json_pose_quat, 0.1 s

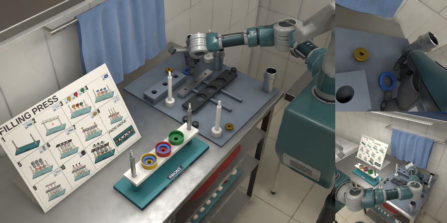R 689 -271 24, 0 -1 -100, 76 -65 0, 29, tips 16 16 107, 16 78 108, 6 43 74, -10 40 66, -22 39 60. Base. Camera -121 808 1036, 48 -55 -68, -76 -65 -1
{"arm": {"position": [0.689, -0.271, 0.024], "rotation": [0.003, 0.909, 0.417, -0.003], "gripper": 0.029, "thumb": [0.016, 0.016, 0.107], "index": [0.016, 0.078, 0.108], "middle": [0.006, 0.043, 0.074], "ring": [-0.010, 0.040, 0.066], "little": [-0.022, 0.039, 0.060]}, "base": [0.000, 0.000, 0.000]}

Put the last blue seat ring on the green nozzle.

{"arm": {"position": [0.689, -0.272, 0.011], "rotation": [0.003, 0.909, 0.417, -0.002], "thumb": [0.015, 0.016, 0.107], "little": [-0.021, 0.039, 0.060]}}
